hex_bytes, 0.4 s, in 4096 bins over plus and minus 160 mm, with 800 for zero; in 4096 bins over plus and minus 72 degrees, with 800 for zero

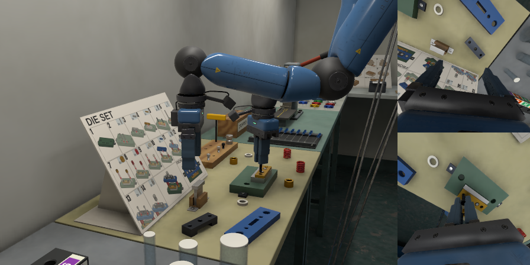R 180 354 1087, 0 100 0, -39 0 92, 11. L -17 288 895, 0 100 0, -12 0 -99, 94. Base. Camera 450, 0 25 97, 100 0 0

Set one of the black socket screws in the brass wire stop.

80B80785D800800800FEE800800800800800800000800800800
